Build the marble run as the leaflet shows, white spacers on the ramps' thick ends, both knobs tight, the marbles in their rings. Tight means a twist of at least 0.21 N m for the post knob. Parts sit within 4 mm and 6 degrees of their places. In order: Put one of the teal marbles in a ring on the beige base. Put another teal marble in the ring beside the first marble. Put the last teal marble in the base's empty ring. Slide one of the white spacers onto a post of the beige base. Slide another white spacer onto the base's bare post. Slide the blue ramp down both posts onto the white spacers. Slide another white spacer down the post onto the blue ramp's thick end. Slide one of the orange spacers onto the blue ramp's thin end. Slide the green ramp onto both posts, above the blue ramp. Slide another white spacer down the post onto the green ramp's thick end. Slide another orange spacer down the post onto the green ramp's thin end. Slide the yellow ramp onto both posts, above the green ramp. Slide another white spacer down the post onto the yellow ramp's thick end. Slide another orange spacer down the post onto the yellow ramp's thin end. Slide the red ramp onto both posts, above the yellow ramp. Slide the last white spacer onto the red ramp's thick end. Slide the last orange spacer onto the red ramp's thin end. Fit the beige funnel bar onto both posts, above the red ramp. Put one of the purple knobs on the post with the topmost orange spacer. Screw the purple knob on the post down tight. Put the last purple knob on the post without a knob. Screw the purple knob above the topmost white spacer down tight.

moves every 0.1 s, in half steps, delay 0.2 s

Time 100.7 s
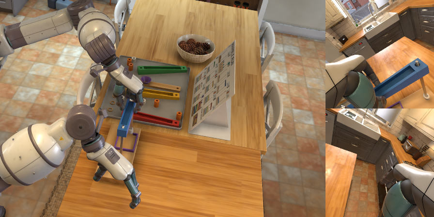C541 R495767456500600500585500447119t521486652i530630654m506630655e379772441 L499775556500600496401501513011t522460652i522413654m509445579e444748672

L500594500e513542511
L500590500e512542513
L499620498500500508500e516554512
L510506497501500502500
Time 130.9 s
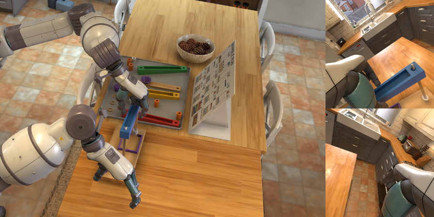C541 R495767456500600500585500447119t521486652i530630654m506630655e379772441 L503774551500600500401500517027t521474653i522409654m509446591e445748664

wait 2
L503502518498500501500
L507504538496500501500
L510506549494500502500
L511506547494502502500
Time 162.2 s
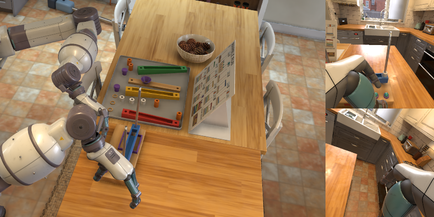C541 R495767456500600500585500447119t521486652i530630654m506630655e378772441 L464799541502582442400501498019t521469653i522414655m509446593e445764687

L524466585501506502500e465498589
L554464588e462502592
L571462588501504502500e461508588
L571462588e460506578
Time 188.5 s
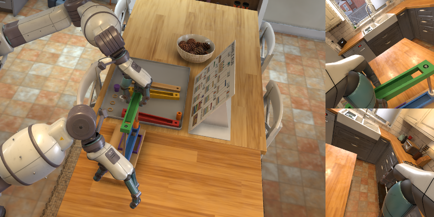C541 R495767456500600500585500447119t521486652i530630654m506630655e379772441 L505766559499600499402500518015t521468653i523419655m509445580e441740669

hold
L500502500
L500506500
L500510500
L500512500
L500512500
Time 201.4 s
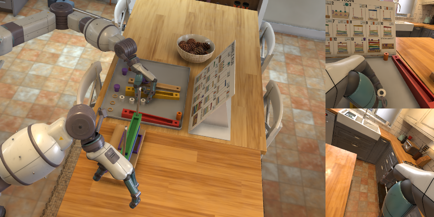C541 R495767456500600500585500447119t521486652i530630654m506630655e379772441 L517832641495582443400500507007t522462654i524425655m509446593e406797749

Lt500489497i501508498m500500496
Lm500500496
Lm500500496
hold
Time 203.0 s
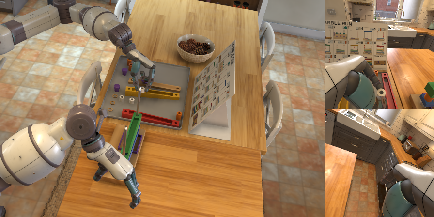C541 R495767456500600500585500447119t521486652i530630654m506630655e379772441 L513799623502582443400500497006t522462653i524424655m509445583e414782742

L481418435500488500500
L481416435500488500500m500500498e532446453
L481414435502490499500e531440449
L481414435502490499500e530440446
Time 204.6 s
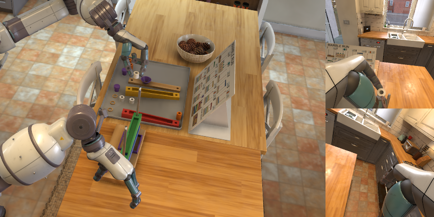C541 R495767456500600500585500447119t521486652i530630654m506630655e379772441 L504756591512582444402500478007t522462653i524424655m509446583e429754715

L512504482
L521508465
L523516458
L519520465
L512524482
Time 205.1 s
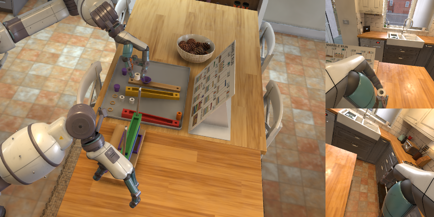C541 R495767456500600500585500447119t521486652i530630654m506630655e379772441 L506757586512582444402499478007t522462653i524424655m509446584e432754710

L503524495
L499522502
L499524502e498506507
L500534500e498510509
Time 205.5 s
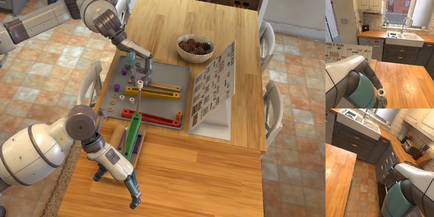C541 R495767456500600500585500447119t521486652i530630654m506630655e379772441 L509762583512582444402500478007t522462653i524424655m509446584e434756709

L499546498e499518513
L500562500
L498576501t500495499i500506498m500500501
L498582501t500494499i501507498m499500500
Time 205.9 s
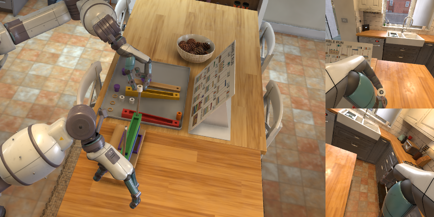C541 R495767456500600500585500447119t521486652i530630654m506630655e378772441 L509769583512582444402500478006t523461653i524424655m509446584e434759711

L498582501t500495499e502538514
L498582501i501508498m500500499e500534515
L498578501t500494499i501509498m501499498e501534512
L498564501m500499497e502530508
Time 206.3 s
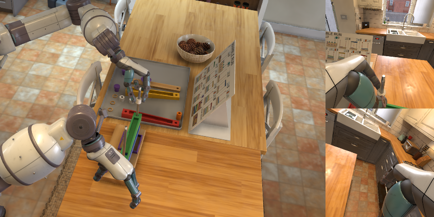C541 R495767456500600500585500447119t521486652i530630654m506630655e379772441 L509786583512582444402500478006t523461653i524423655m508445584e434768714

L498548501t500493498i502510497m500499497
L498526501t500492498m500500497
hold
L498498501
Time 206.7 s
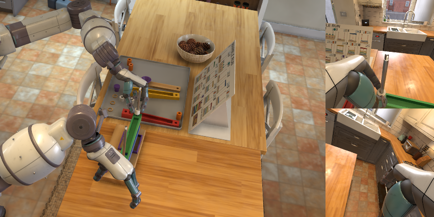C541 R495767456500600500585500447119t521486652i530630654m506630655e379772441 L509799583512582444402500478006t523460653i524423655m509444581e435773715

hold
Lt500495499i501508498
Lt500498500i500503500
Lt500501500i500499500
hold
L500498500t500501500
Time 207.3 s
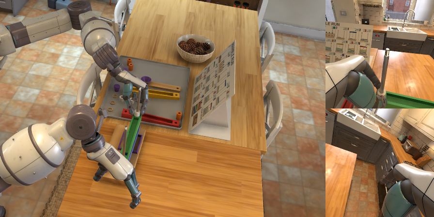C541 R495767456500600500585500447119t521486652i530630654m506630655e379772441 L509799583512582444402500478007t523461653i524422656m509445579e435773715

Lt500501500i500500499
Lt500503500i500498500
Lt500507500i499493500m500501504
Lt499507500i498492500m500501508
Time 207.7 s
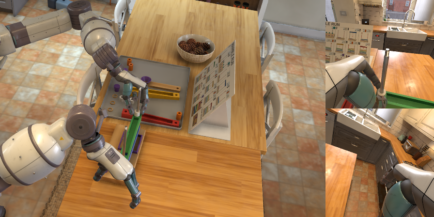C541 R495767456500600500585500447119t521486652i530630654m506630655e379772441 L509799583512582444402500478010t523462653i524420655m509445579e435773715

Li499495500m500502509
Li499499500m500500508
Lm500500503
L499496502m500500503
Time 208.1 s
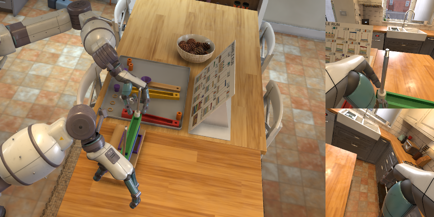C541 R495767456500600500585500447119t521486652i530630654m506630655e379772441 L508799583512582444402500478019t522469653i522413655m509446590e435773715

L498480513m500499503
L495462526
L491450542
L491454555e470482540
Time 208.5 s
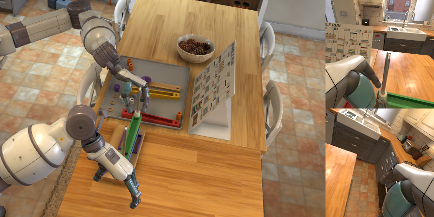C541 R495767456500600500585500447119t521486652i530630654m506630655e379772441 L508795586512582444402500478019t522469653i522414655m509446593e433772717

L492476579500504500500e456498563
L495500597500508500500e442514581
L495518612500508500500e437530585
L495524614500508500500e432532582
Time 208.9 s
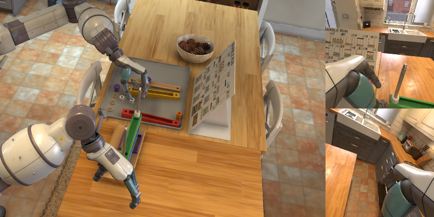C541 R495767456500600500585500447119t521486652i530630654m506630655e379772441 L506790603511582444402500481019t522469653i522414655m509445593e425771728

L495524612500510500500e430530576
L495524612501510502500e429528570
L495522612501510502500e426526567
L495522612501510502500e425526563
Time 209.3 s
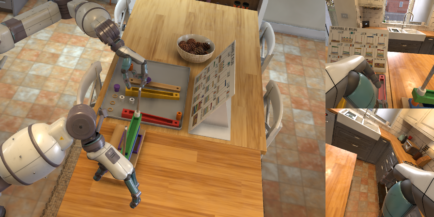C541 R495767456500600500585500447119t521486652i530630654m506630655e379772441 L505794623508582444401501487019t522469653i522414655m509445593e410777745

L495524612498508501500e425528557
L495524612498508501500e427524550
L495522614500508500500
L495522612501510502500
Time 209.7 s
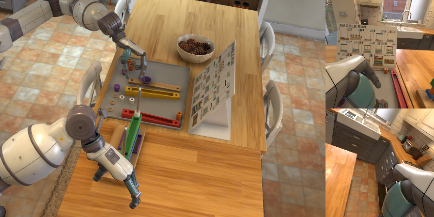C541 R495767456500600500585500447119t521486652i530630654m506630655e379772441 L503799646504582443400500493019t522469653i522414655m509445593e395783756

L495524612501510502500
L497524611500508500500
L497524611500508500500e441510527
L495522612501508502500e450506521
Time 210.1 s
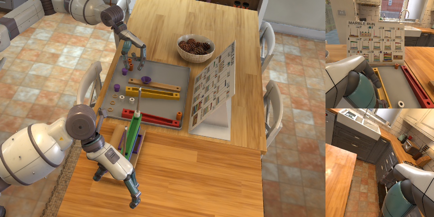C541 R495767456500600500585500447119t521486652i530630654m506630655e379772441 L502803669501582443400500499019t522469653i522414655m509445593e382787763

L495520612501510502500e455510517
L495524612500510500500e459510516
L495526612500508500500e464508512
L495524612500508500500e470506511
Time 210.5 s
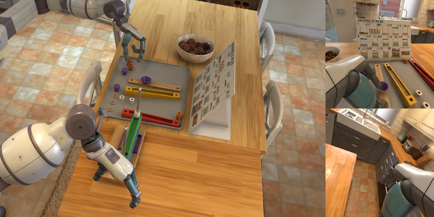C541 R495767456500600500585500447119t521486652i530630654m506630655e378771441 L501808692497582443400500506019t522469653i522414655m509445593e372789767

L495522612500508500500
L495528607501508502500
L496540587501508502500
L499554561500508500500
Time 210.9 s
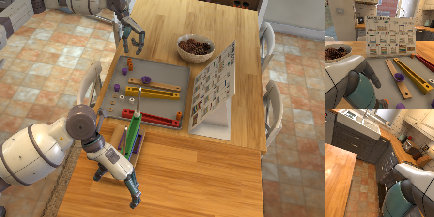C541 R495767456500600500585500447119t521486652i530630654m506630655e379772441 L499814718493582443401500512019t522469653i522414655m509445593e366790769

L499558532502508499500
L501546510
L500524500
L499508498501500502500
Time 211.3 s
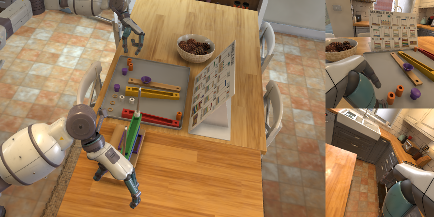C541 R495767456500600500585500447119t521486652i530630654m506630655e379772441 L499824724491582444401500517019t522469653i522414655m509445593e366792769

hold
hold
hold
L498510486
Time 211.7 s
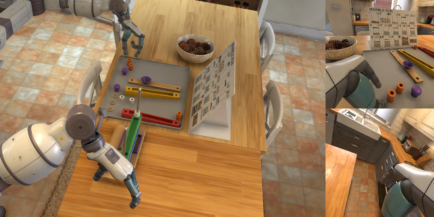C541 R495767456500600500585500447119t521486652i530630654m506630655e379772441 L499824723490582444401500517019t522469653i522414655m509445593e366792769

L496520470
L496526464
L497524468
L495522476
L498518484
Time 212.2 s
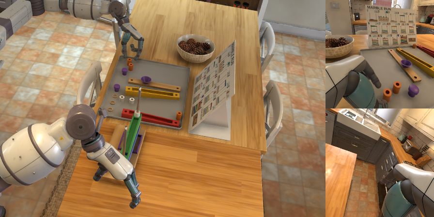C541 R495767456500600500585500447119t521486652i530630654m506630655e379772441 L498829717490582444401500517019t522469653i522414655m509445593e366793769

L498510492
hold
hold
hold
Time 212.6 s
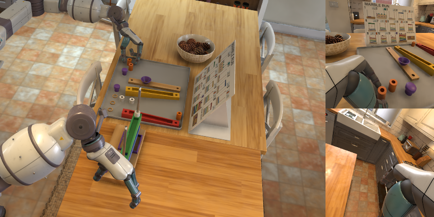C541 R495767456500600500585500447119t521486652i530630654m506630655e379772441 L498831715490582444401500517019t522469653i522414655m509445593e365794769

Lt500496500i501506500
Lt499495500i501508500
Lt499495500i501508500
Lt500496500i501507500
Lt500496500i501507500
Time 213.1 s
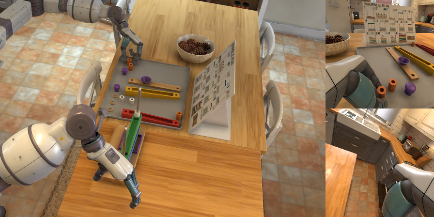C541 R495767456500600500585500447119t521486652i530630654m506630655e379772441 L498831715490582444401500517010t521464653i523422655m509445593e365794769

Lt500495500i501507500
Lt500497499i500504498
Lt501494498i501507497m500500497
Lt501491497i501509496m500501496
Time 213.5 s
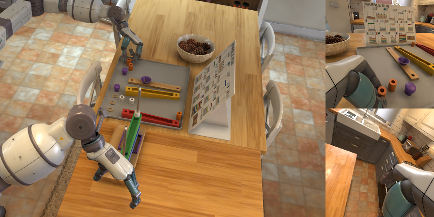C541 R495767456500600500585500447119t521486652i530630654m506630655e379772441 L498831715490582444401500517008t521463654i524425656m509445593e365794769

Li501508498m500501496
Lt501491498i501509498m500500496
Lm500500496
Lm500500496
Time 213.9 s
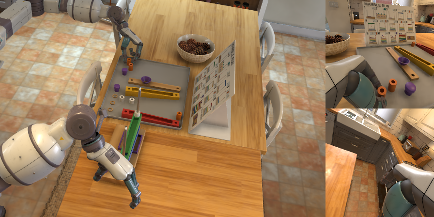C541 R495767456500600500585500447119t521486652i530630654m506630655e379772441 L498831715490582444401500517006t521462653i524426655m509446588e365794769

hold
Lm500500496
L500488500
L500464500m500500496
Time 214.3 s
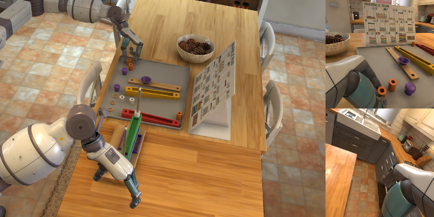C541 R495767456500600500585500447119t521486652i530630654m506630655e379772441 L498831715490582444401500517007t521463653i524426655m509446584e365794769

L500436500e500486500
L500416500500498500500m500499498e504482499
L499414482500496500500e504484499
L496424449500496500500e508486498
